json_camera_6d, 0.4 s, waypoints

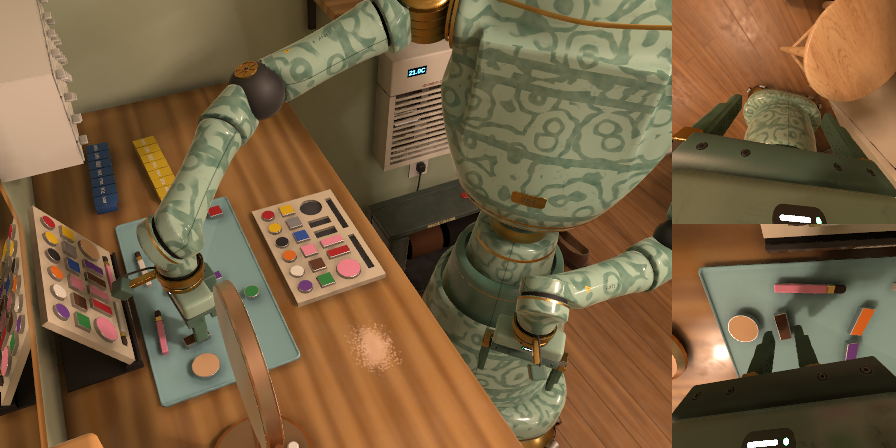R -225 163 987, 0 71 71, -56 -59 58, 27. L 323 267 1109, -1 71 70, -93 -26 25, 110. Base. Camera 1651, 1 -71 -70
{"right": {"position": [-0.225, 0.163, 0.987], "rotation": [-0.827, 0.398, -0.398, -0.563, -0.587, 0.582], "gripper": 0.027}, "left": {"position": [0.323, 0.267, 1.109], "rotation": [-0.361, 0.652, -0.667, -0.933, -0.258, 0.253], "gripper": 0.110}, "base": [0.000, 0.000, 0.000]}

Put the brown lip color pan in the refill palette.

{"right": {"position": [-0.227, 0.166, 0.987], "rotation": [-0.827, 0.390, -0.406, -0.563, -0.589, 0.580], "gripper": 0.027}, "left": {"position": [0.323, 0.266, 1.109], "rotation": [-0.361, 0.652, -0.667, -0.933, -0.258, 0.252], "gripper": 0.110}, "base": [0.000, 0.000, 0.000]}
